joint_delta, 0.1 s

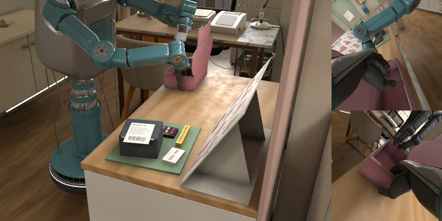R joints 68 17 -42 57 80 -82 -66, 596 -105 842, 0 6 -100, 3 100 6, 29, tips 15 27 124, 21 70 125, 4 71 125. L joints 77 14 -56 81 79 -77 -17, 535 -20 939, -10 -5 -99, -28 96 -2, 42, tips 14 -18 124, 22 -75 126, 4 -74 125. Torso joints 249. Base. Camera 1072 -1476 1486, -33 82 -47, 93 38 1

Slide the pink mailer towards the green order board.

R503497485518476503534515t500491500i500506501m500506500 L476570528567490496618499t500500500i499500500m500499500 B500500500
